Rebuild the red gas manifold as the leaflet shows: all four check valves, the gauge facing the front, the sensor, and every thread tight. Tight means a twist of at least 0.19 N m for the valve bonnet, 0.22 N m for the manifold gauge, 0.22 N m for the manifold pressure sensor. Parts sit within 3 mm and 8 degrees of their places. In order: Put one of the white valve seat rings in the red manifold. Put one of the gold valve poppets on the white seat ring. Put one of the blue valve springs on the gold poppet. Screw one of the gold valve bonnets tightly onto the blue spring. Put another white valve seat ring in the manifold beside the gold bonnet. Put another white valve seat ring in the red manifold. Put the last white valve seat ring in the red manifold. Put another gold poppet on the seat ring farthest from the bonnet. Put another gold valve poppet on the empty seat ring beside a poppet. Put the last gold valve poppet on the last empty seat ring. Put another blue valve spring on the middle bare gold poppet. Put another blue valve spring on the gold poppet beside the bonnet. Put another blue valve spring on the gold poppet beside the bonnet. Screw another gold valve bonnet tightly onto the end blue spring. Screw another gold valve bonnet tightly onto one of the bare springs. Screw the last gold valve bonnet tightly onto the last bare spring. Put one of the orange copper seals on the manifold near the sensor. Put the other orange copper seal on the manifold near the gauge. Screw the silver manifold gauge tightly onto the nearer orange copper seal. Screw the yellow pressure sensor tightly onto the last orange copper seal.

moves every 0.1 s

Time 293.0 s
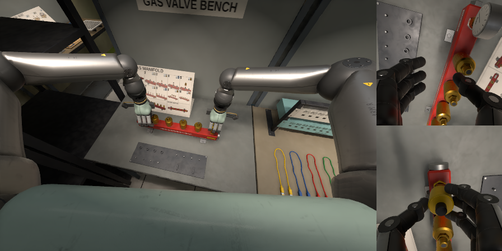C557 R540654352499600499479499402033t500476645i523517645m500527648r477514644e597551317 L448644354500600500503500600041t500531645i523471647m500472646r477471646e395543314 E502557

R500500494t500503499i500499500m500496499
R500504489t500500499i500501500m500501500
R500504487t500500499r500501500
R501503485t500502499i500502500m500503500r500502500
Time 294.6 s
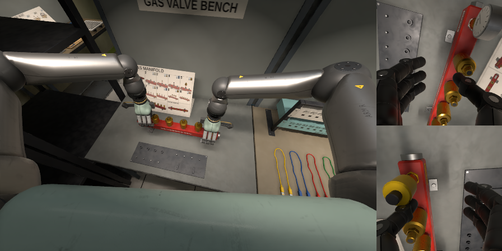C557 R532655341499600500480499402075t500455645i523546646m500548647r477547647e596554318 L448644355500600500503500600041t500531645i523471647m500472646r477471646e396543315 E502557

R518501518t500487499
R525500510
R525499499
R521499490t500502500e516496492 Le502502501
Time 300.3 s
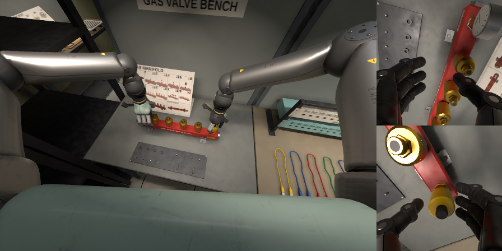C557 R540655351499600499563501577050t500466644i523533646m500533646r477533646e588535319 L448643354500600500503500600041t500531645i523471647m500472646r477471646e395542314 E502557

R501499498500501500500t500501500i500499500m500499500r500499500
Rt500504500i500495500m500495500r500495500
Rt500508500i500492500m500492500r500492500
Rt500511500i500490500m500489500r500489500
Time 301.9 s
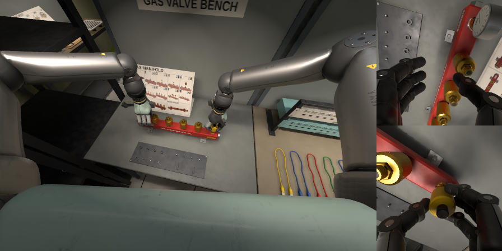C557 R540655351499600499595501531031t500479644i523517645m500528647r477510643e591540319 L448643354500600500503500600041t500531645i523471647m500472646r477471646e395542314 E502557

R502499501499559499500
R502498501500557500500
R503498501500558500500
R504498500499557500500e504512499 Le502501501
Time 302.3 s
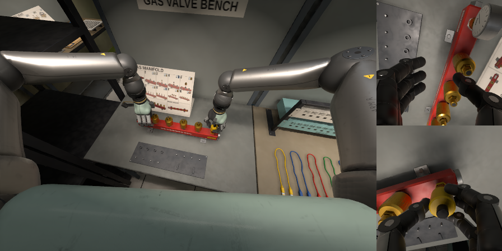C557 R540656351499600500585500448031t500479644i523517645m500528647r477510644e595547318 L448643354500600499503501600041t500531645i523471647m500472646r477471646e395542314 E502557

R504498500499558500500e505511499
R504498499499557499500e504513498
R504498498499558499500e503513499
R504498498500557500500e505513498
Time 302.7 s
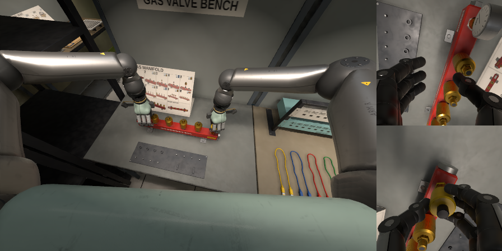C557 R540655352500600499514499401031t500479644i523516645m500528647r477510644e596552317 L448643354500600499503501600041t500531645i523471647m500472646r477471646e395542313 E502557

R504498497500557500500e504512498
R503498497499558500500e503512498
R503498496499558500500e499503501
R502497496499557499500e501502499
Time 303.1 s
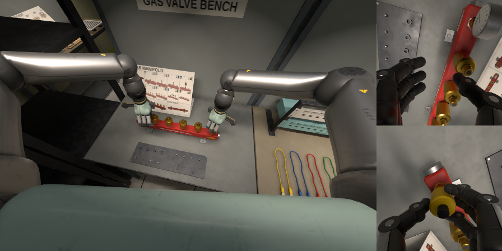C557 R541656352499600500433499426031t500480644i523516645m500529647r477510644e598556316 L448644354500600499503501600041t500531645i523471647m500472646r477471646e395542313 E502557

R501498496499557500500e499500501
R500497495499557500500e500500500
R500497496499558500500e497500502
R499497496499558500500e497500502
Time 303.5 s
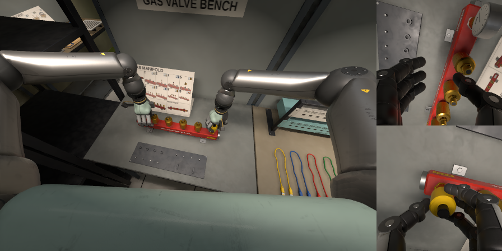C557 R541656351499600499400499502031t500480644i523516645m500529647r477511644e599556315 L447643354500600500503500600041t500531645i523471647m500472646r477471646e395542313 E502557

R498497497499557500500e498502501
R498497497499555500500t500525488i500492497m500474491e498498501
R498497499500544500500i500494498r500493497
R499498501500529500500i500500499m500473491r500489495
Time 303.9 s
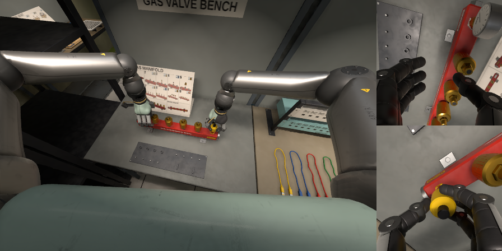C557 R541656350499600499429500571031t500480643i523508643m500529647r477515645e599556316 L448643354500600500503500600041t500531645i523471647m500472646r477471646e395542314 E502557

R499498501500517500500i500504501r500487495
hold
hold
Ri500506502
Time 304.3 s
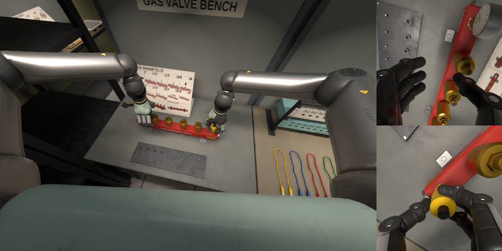C557 R541656350500600499439500579031t500480643i523507643m500529647r477515645e599557316 L448643355500600500503500600041t500531645i523471647m500472646r477471646e395542314 E502557

Rt500519492i500505502m500479494r500490496 L500497499
Rt500507498i500502501m500493499r500497499 L499486496
R500497502500501500500t500499500i500501500m500501500r500501500 L498475492e497480495
L497473484e493476491
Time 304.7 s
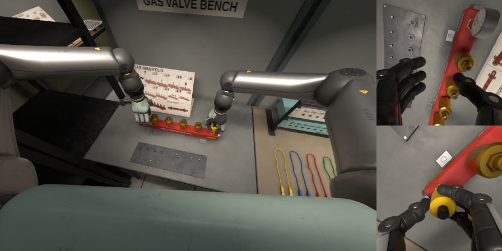C557 R541656350500600499439501579035t500478644i523506643m500531648r477517645e599557316 L447636352500600500503500600041t500531645i523471647m500472646r477471646e394538313 E502557

R500498502500502501500i500503500m500501500r500501500 L496478478e490483489
Rt500500499 L497488483e493492493
R500497502t500498500i500506500m500503500r500503500
R501495502501500500500t500493500i500516502m500506499r500511500
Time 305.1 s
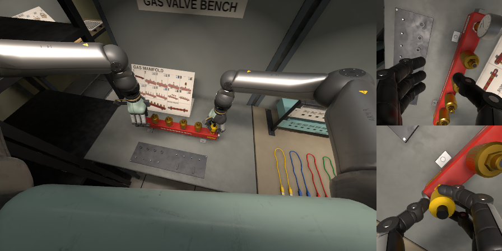C557 R541656351499600499440500580039t500476644i523509642m500532648r477519645e599557316 L446632347500600500503500600041t500531645i523471647m500472646r477471646e391533309 E502557

R501492501t500487501i500522503m500508499r500517501e498493502
R501481499500500500500t500483500i500528503m500509499r500517501e499480502
R501470498500498500500t500485501i500525502m500510500r500514501e498468501
R501468498500487500500t500488501m500510500r500511501e498462500
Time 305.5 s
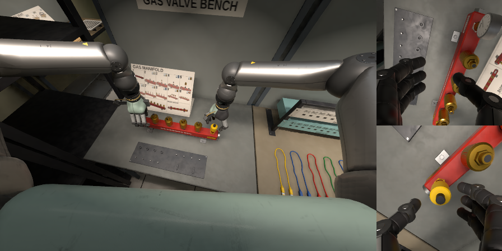C557 R541646351499600500437500578066t500460645i523539646m500543647r477537647e599548316 L446632347500600500503500600041t500531645i523471647m500472646r477471646e390533309 E502557

R501472498500474500500t500494500i500507500m500506500r500507500
R501475498500463500500t500497500m500502500
R501476499500458500500m500499500
R501476499500457500500m500498500e496478498
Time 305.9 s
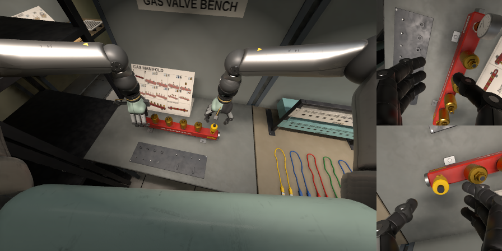C557 R541635351499600500405500532073t500456645i523543646m500547647r477543646e599537315 L446632347500600500503500600041t500531645i523471647m500472646r477471646e391533309 E502557

R501476499500456500500m500497500e496477497
R501476499500456500500m500497500e497478496 L500499498
R500479498500460500500e498481496
R500486499500475500500m500498500
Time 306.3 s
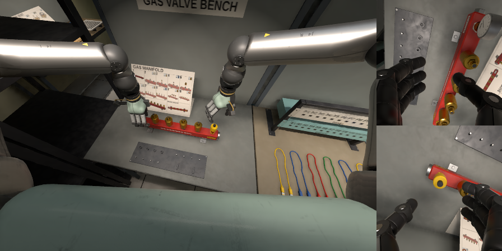C557 R541626351499600500404499472070t500456645i523543646m500544647r477543646e598527313 L446632347500600500503500600041t500531645i523471647m500472646r477471646e391533309 E502557

R501495499500492500500
hold
hold
hold
